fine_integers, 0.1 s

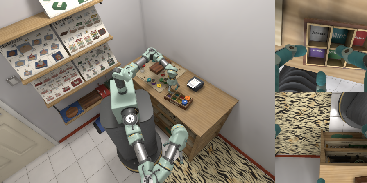R 298 -400 259, 0 0 -100, 0 100 0, 142, tips 0 -82 147, 71 41 147, -71 41 147. L 453 210 115, 1 0 -100, 97 -23 1, 58, tips 0 37 147, 32 -18 146, -32 -19 147. Base. Camera 134 -742 1306, -1 65 -76, 98 -16 -14
29834,-39971,25905,8,-31394,-40,14210,0,-8183,14668,7071,4082,14673,-7071,4080,14674,45328,20996,11531,24593,19466,75,5777,0,3693,14673,3195,-1817,14607,-3197,-1858,14696,0,0,0

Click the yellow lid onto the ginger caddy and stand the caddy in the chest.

29824,-39944,25918,6,-31393,-33,14210,0,-8180,14669,7067,4080,14675,-7068,4079,14675,41777,27399,11527,25165,18868,127,5740,0,3646,14625,3166,-1810,14603,-3184,-1856,14702,-11,-21,-1
